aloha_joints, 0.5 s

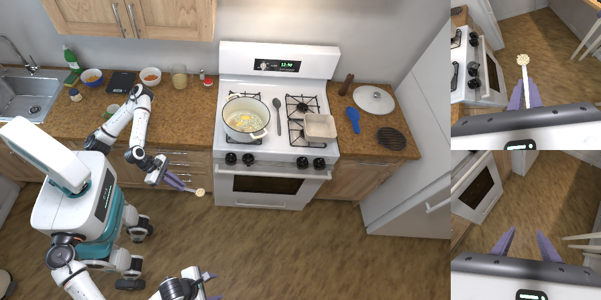R joints 74 47 -35 88 -113 103 10, 595 -329 1145, 48 14 -87, 28 -96 0, 60. L joints 126 38 -97 132 -100 75 84, 438 72 1144, 63 -17 -75, -26 -97 0, 13. Torso joints 392. Base. Camera 605 -446 2216, 2 56 -83, 100 -1 2
[2.201, 0.660, -1.698, 2.304, -1.740, 1.308, 1.459, 0.10, 1.297, 0.824, -0.608, 1.539, -1.965, 1.794, 0.179, 0.47, 0.392, 0.000, 0.000, 0.000]

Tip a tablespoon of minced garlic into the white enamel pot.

[2.203, 0.656, -1.696, 2.308, -1.742, 1.310, 1.467, 0.00, 1.296, 0.826, -0.607, 1.542, -1.964, 1.795, 0.180, 0.47, 0.392, 0.142, -0.015, -0.208]
